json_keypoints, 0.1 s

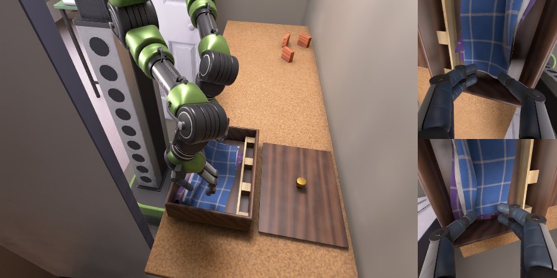R 260 -435 896, 25 0 -97, 97 1 25, 36, tips 0 -27 146, 12 26 146, -12 26 147. L 260 -246 897, 25 0 -97, -97 -1 -25, 35, tips 0 27 146, 12 -26 147, -12 -26 146. Base. Camera 354 -759 1451, -14 66 -74, 98 20 0
{"right": {"points": [230.3, -435.1, 1012.1, 233.4, -434.8, 889.0, 287.4, -434.5, 903.0], "thumb": [0.0, -27.1, 145.5], "index": [11.5, 25.7, 146.2], "middle": [-11.5, 25.8, 146.7]}, "left": {"points": [229.7, -246.2, 1013.0, 233.2, -245.9, 889.9, 286.9, -245.4, 903.9], "thumb": [0.0, 26.9, 145.6], "index": [11.5, -25.5, 146.9], "middle": [-11.5, -25.7, 146.3]}, "base": [0.0, 0.0, 0.000]}

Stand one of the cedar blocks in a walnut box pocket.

{"right": {"points": [241.5, -436.1, 1041.9, 257.4, -435.3, 919.7, 309.9, -435.0, 939.4], "thumb": [0.0, -27.3, 145.5], "index": [11.5, 25.9, 146.1], "middle": [-11.5, 25.9, 146.6]}, "left": {"points": [240.5, -245.5, 1043.2, 255.9, -245.8, 920.9, 308.3, -245.2, 940.3], "thumb": [0.0, 27.1, 145.6], "index": [11.5, -25.9, 147.0], "middle": [-11.5, -25.9, 146.7]}}
